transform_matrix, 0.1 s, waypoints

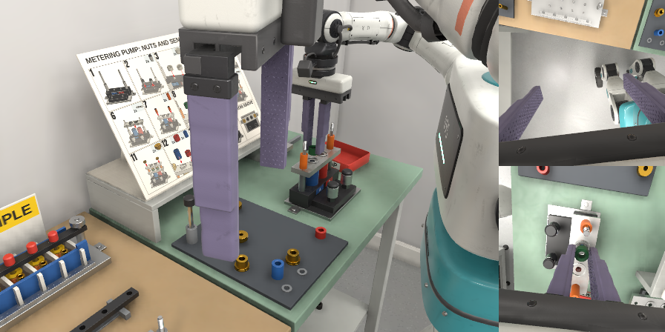R 369 -266 137, 0 0 -100, 95 -33 0, 21. L 330 320 366, 0 0 -100, 0 -100 0, 128. Base. Camera 240 609 549, 27 -84 -47, -95 -31 0
right matrix: 0.325 0.946 -0.003 0.369 0.946 -0.325 0.003 -0.266 0.001 -0.004 -1.000 0.137; gripper: 0.021
left matrix: 1.000 -0.001 0.000 0.330 -0.001 -1.000 -0.002 0.320 0.000 0.002 -1.000 0.366; gripper: 0.128
base: 0.000 0.000 0.000

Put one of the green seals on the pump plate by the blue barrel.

right matrix: 0.327 0.945 0.000 0.369 0.945 -0.327 0.004 -0.266 0.004 -0.001 -1.000 0.136; gripper: 0.000
left matrix: 1.000 -0.001 0.000 0.330 -0.001 -1.000 -0.002 0.319 0.000 0.002 -1.000 0.366
base: 0.000 -0.001 0.001
